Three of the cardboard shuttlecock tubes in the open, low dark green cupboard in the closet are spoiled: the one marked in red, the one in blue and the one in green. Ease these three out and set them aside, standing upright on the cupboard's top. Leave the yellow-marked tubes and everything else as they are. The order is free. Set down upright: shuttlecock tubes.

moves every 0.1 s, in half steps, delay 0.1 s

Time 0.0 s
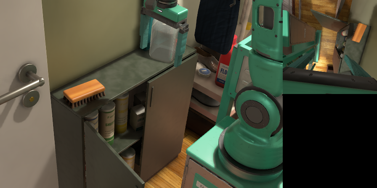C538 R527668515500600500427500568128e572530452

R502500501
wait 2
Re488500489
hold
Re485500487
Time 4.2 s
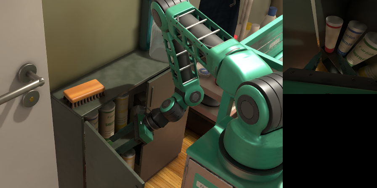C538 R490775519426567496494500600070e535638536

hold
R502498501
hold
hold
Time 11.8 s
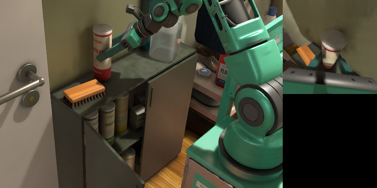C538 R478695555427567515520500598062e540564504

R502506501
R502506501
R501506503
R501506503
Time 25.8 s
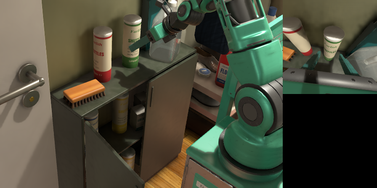C538 R514694571445571544563500578080e548557500

R533526414500494500500
R521546407500492500500
R512562409497492501500
R508568415499492502500
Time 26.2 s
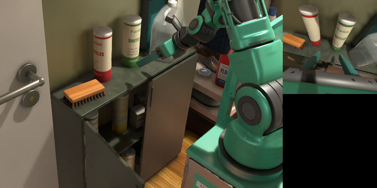C538 R519702553443571542559500580080e551559504

R503580422500492500500
R497586430500492500500
R488594443499492502500
R481600457499492502500
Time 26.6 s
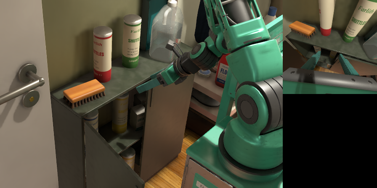C538 R518719538441571539555500583080e550578521

R472604471499492502500
R467604477500492500500
R468602483500494500500
R465602483500492500500
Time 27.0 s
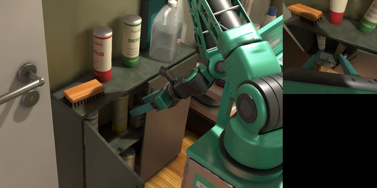C538 R512741533439571536551500586080e546604533

R464604482499492502500e440620509
R461602483500492500500e430614495
R450598485500494500500
R442588492500494500500
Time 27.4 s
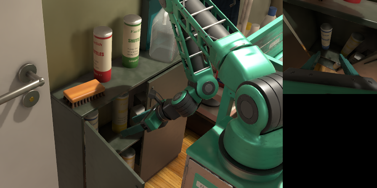C538 R503762529437571532546500589080e536626535

R431578498500494500500
R429558507500496500500
R436536512
R455516515
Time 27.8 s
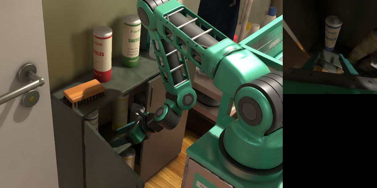C538 R489775530435570530543500590080e522634528

R475504512
R492500504
hold
R502500501498498499500
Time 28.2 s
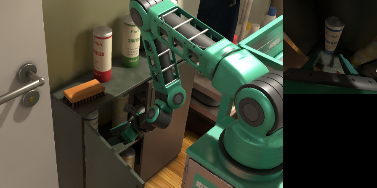C538 R485776531436570530543500590080e519632525

hold
R502500501500500500500
R503500499
hold
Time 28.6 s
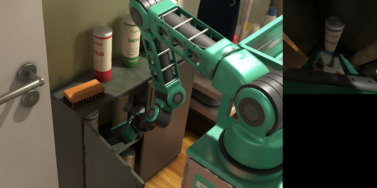C538 R485776531436571530542500591080e519632525

R501500503
R485500507
R469500513500502500500
R455498520500504500500
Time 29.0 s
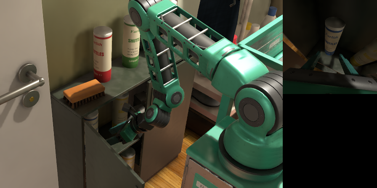C538 R482776532436570530543500590080e517631524

R450498526
R447498527
R457500524501502498497
R465500519e479490481
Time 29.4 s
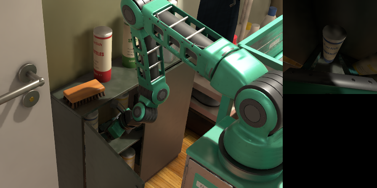C538 R471776537436570531544500590080e512627519

R470498518
R485498511500500500497
hold
R503500499500500500497
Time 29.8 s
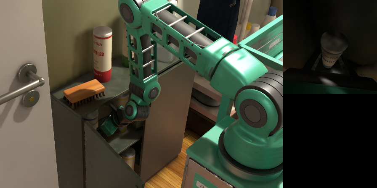C538 R467776539437571532545500590074e511626518

R503500499
R502500501500500500497
hold
R502500501498500499497
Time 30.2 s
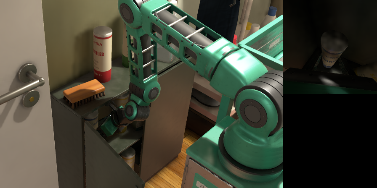C538 R467776539437571532545499590068e511626518

hold
R502498501500500500497
hold
R503500499499500502497
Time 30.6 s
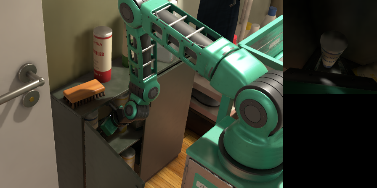C538 R467776539437571532545500590062e511626518

hold
R502500501500500500500
hold
hold
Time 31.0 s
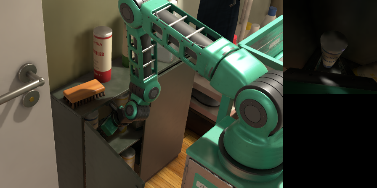C538 R467776539437571532545500590061e511626518

hold
R502492501
R502484501
R502478501
R502480501
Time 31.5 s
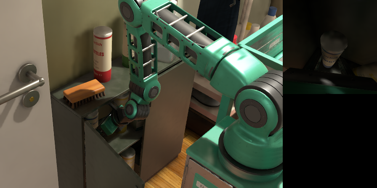C538 R467774539437571532545500590061e512624518

R502486501
hold
hold
hold
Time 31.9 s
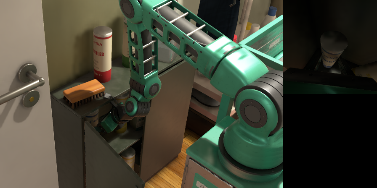C538 R467772539437571532545500590061e512622518

R516498494
R535496485
R558492477
R573488473
R590476475499498502500e541510536
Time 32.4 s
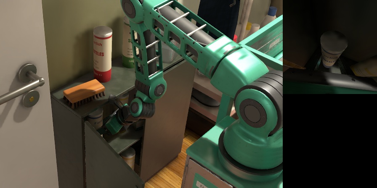C538 R475771536437571532545500589061e515623521

R596466477499494502500e562508548
R602456483499494502500e576502552
R594452485499494502500e581496549
R590442490501494503500e579484540
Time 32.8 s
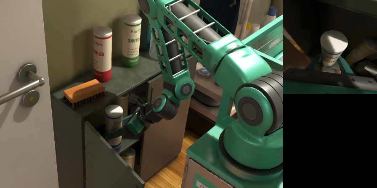C538 R495764531436571529542500591061e532622532

R583434492501492503500e553478522
R573422497e539456507
R557412503500494500500e555422502
R541400507e563388490
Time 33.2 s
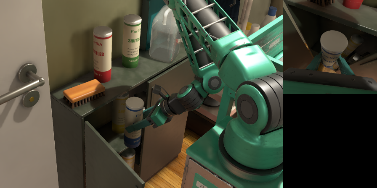C538 R512749529435571527538500592061e545611536

R525396510499496502500e541380470
R514392512e512376448
R510392514
R508390513500498500500
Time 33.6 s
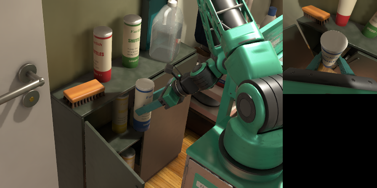C538 R517727531434571526536500593061e553585527

R506390512
R504390515
R502394518
R493400527500504500500
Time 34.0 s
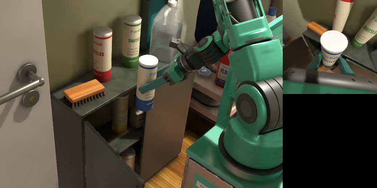C538 R518705534434571525536500593061e556560508

R481408538500510500500
R464432555500518500500
R451452571499526502500
R442480579500530500500
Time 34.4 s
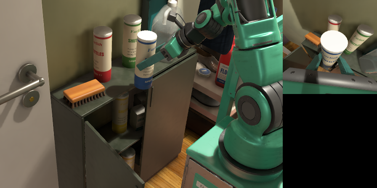C538 R512688543437571531544500590061e554548490

R444500578502530501500
R455526561502524501500
R471542541502516501500
R487546522
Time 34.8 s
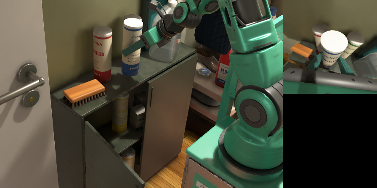C538 R502689556443571542560501580061e543552489

R496540509500504500500
R502522504
R500508500
hold
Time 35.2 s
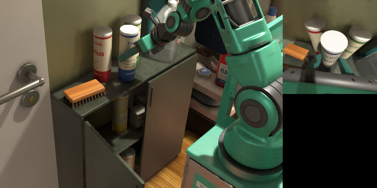C538 R500696558444571543562501578061e539556492

hold
R502502501
R502504501
R502506501
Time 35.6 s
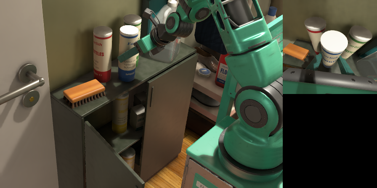C538 R500697558444571544562501578061e539556492

R503506502
R502508501
R502506501
R502498501
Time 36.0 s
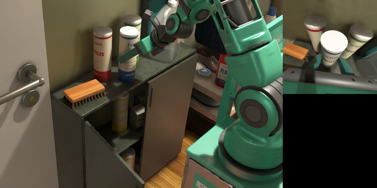C538 R500697558444570544562500578061e539557493

hold
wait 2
R502500501
hold
R502500501500500500518
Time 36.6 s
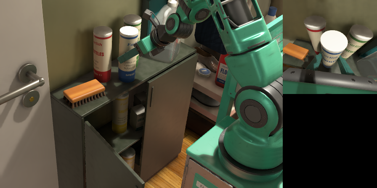C538 R500697558444571544562501578061e539557493

hold
hold
hold
hold
hold
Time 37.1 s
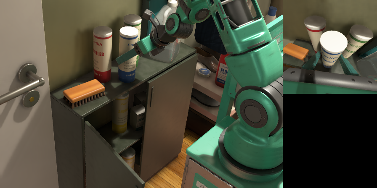C538 R500697558444571544562500579079e539557493

hold
hold
hold
R513496492
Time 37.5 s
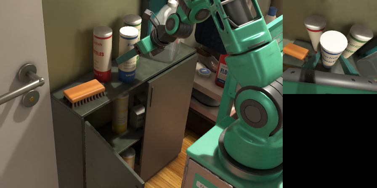C538 R500697558444571544562500578079e539557493

R527490482
R538484473
R543480469500500500540
R551466462500500500540
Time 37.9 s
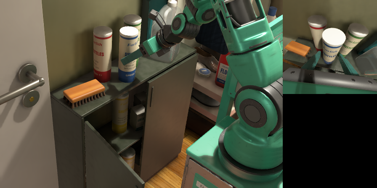C538 R507694553444570544562500578079e544553491

R556450458500500500540
R555430460500500500540
R547418467498500499540
R538416473498500499528
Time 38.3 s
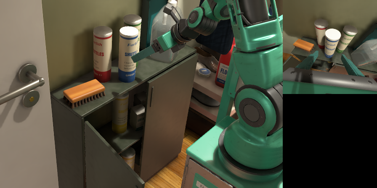C538 R518681544445570544562500578119e558541478

R528426481
R521442488
R513460495
R506480499
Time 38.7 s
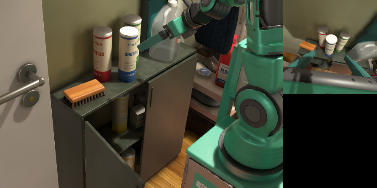C538 R522668541445571544562500578128e569533463

hold
hold
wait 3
R503502502
hold
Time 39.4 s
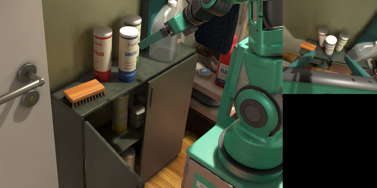C538 R522667541445571544562500578128e570533462

hold
R501500503
hold
hold
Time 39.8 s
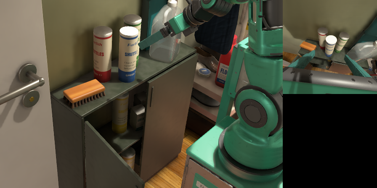C538 R522667541445571544562500578128e570533462

hold
hold
hold
hold
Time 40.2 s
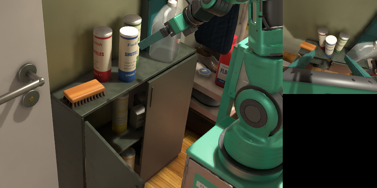C538 R522667541445571544562500578128e570533462

done
